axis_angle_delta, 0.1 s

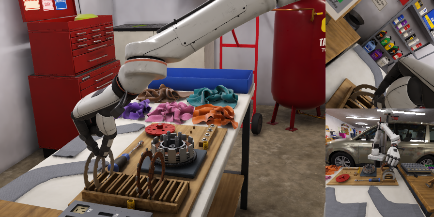R 674 383 133, 18 -21 -96, 95 31 11, 0, tips 22 58 176, 23 75 178, 9 62 94, -14 58 83, -30 58 75. Base. Camera 11 933 506, 61 -74 -30, -78 -63 -4

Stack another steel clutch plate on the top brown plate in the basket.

position: 0.2 -0.4 3.2; rotation: 0.31 0.63 -0.71 0.3; thumb: 0.2 1.8 -0.6; index: 0.3 -1.7 -0.7; middle: 0.0 0.0 -0.3; ring: -0.1 0.1 -0.2; little: 0.0 0.1 -0.2
base: 0.0 0.0 0.0
